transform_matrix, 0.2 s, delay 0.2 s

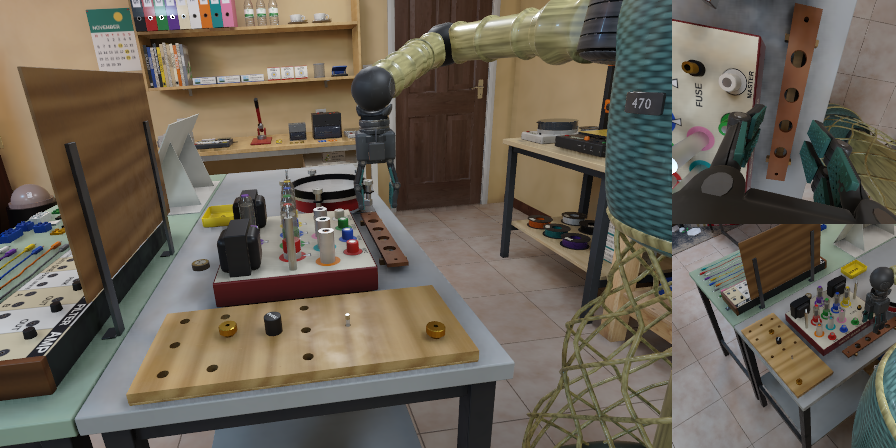R 499 -339 106, -1 -1 -100, -99 11 1, 57. Base. Camera 658 527 361, -7 -94 -33, -99 10 -6
matrix: -0.107 -0.994 -0.009 0.499 -0.994 0.107 -0.006 -0.339 0.007 0.009 -1.000 0.106; gripper: 0.057
base: 0.000 0.000 0.000

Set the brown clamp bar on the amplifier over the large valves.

matrix: 0.001 -1.000 -0.007 0.490 -1.000 -0.001 -0.005 -0.348 0.005 0.007 -1.000 0.059
